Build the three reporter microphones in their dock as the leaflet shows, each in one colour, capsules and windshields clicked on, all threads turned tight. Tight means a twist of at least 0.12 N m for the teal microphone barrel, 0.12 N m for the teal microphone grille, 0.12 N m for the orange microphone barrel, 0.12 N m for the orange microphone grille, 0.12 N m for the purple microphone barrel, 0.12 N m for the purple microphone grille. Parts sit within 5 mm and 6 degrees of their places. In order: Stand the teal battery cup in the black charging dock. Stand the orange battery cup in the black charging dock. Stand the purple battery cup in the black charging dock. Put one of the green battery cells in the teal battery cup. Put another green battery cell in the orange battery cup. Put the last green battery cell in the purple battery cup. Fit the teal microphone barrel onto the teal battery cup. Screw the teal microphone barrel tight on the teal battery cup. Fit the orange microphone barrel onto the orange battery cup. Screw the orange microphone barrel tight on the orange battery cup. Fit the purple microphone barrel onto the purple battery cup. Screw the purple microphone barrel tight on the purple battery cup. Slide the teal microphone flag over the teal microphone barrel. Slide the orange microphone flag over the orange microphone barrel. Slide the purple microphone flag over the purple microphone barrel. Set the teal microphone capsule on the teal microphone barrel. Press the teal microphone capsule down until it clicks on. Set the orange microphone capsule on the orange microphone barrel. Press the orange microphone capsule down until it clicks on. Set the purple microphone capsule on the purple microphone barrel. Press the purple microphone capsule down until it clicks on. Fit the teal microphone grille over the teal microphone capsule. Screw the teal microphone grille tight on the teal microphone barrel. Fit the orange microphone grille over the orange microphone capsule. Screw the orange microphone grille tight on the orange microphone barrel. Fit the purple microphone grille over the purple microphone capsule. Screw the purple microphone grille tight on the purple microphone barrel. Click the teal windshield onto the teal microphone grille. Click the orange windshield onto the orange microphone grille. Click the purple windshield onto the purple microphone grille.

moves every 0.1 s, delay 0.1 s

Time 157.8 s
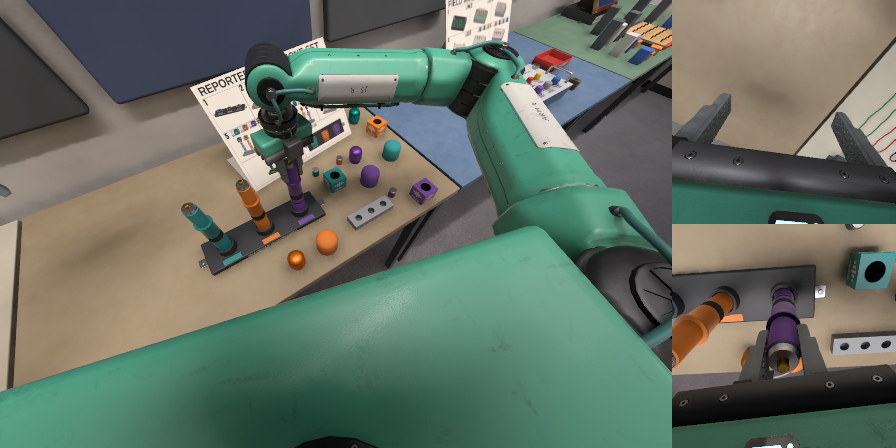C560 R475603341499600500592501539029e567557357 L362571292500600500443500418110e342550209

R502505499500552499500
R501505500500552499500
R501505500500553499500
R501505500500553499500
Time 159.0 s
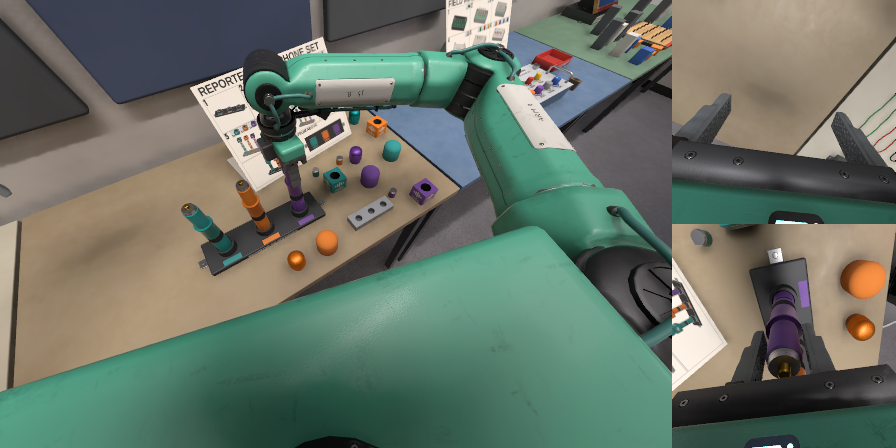C560 R475604341500600500556500417039e566557356 L362571291500600500443500418110e342550208

R502495500500458500500
R502494501500450500500
R502495501500449500500
R502497500500448501500
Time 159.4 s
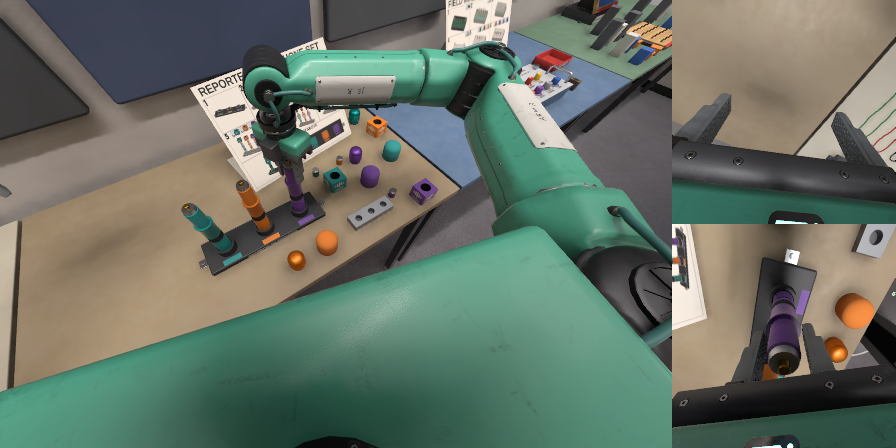C560 R475603341500600500593500463039e566557356 L362571292500600500443500418110e342550208

R502498499500448501500
R501499499500448500500
R501500500500448500500
R501500500500449500500e499498500
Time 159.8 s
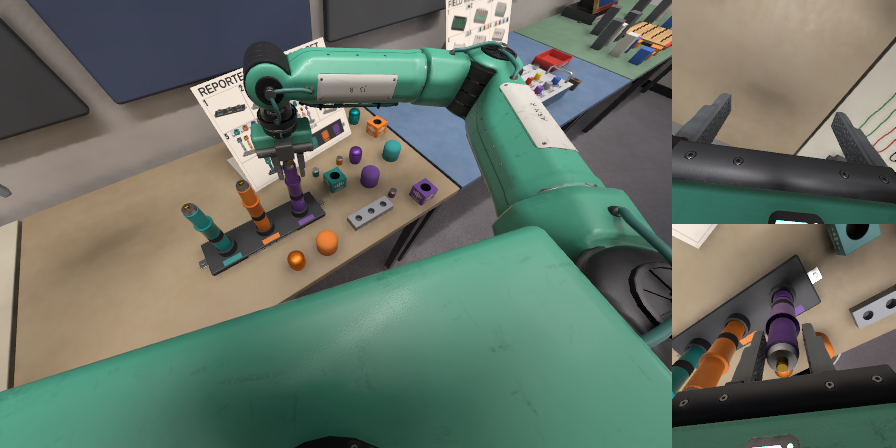C560 R475602341500600500592500540039e566557357 L362571292500600500443500418110e342550208

R502499499500449500500
R501499499500448500500
R501499499500448500500
R501499500499448500500
